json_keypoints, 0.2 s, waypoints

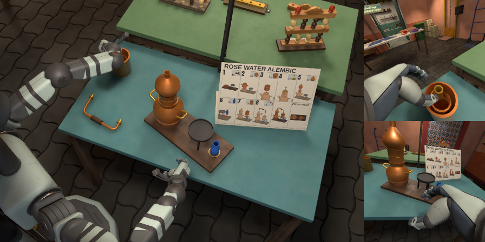R 494 -264 158, -1 64 -77, 100 1 0, 56, tips 13 5 105, 20 73 106, 5 74 105, -8 34 55. L 676 349 186, 54 19 -82, 33 -95 0, 45, tips 12 -11 105, 20 -68 106, 5 -68 105, -8 -34 55. Base. Camera 120 -707 1427, 36 38 -85, 74 -67 1
{"right": {"points": [495.4, -340.5, 250.2, 456.5, -264.1, 158.1, 532.1, -263.3, 157.9], "thumb": [12.8, 5.3, 104.7], "index": [20.3, 73.3, 105.7], "middle": [5.4, 73.9, 105.3], "ring": [-8.4, 33.6, 55.1]}, "left": {"points": [610.8, 326.2, 284.4, 686.7, 318.4, 186.3, 665.6, 379.5, 186.4], "thumb": [12.3, -11.0, 104.6], "index": [20.3, -68.1, 105.6], "middle": [5.1, -68.4, 105.5], "ring": [-8.2, -33.6, 55.3]}, "base": [0.0, 0.0, 0.000]}

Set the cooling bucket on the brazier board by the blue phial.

{"right": {"points": [495.6, -340.0, 250.3, 456.4, -263.8, 158.1, 532.6, -262.9, 157.9], "thumb": [12.8, 5.0, 104.7], "index": [20.3, 73.4, 105.7], "middle": [5.4, 74.4, 105.3], "ring": [-8.5, 33.6, 55.2]}, "left": {"points": [614.3, 333.0, 274.0, 689.5, 320.4, 175.8, 672.1, 383.0, 176.0], "thumb": [12.4, -10.8, 104.6], "index": [20.3, -68.3, 105.6], "middle": [5.1, -68.5, 105.4], "ring": [-8.2, -33.6, 55.4]}, "base": [0.2, -0.1, 0.000]}
